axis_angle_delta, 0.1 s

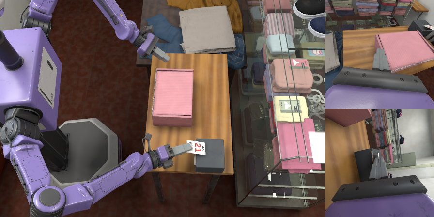R 639 -290 102, 94 29 -17, 18 -3 98, 0. L 596 114 138, 75 -44 -50, -51 -86 -2, 0. Camera 559 -689 1196, 0 47 -88, 100 -9 -5

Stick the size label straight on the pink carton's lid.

right position: -1.4 6.2 2.1; rotation: 0.15 0.99 0.00 2.8; gripper: 0.0
left position: 1.4 -2.2 0.3; rotation: 0.17 0.13 -0.98 10.0; gripper: 0.0
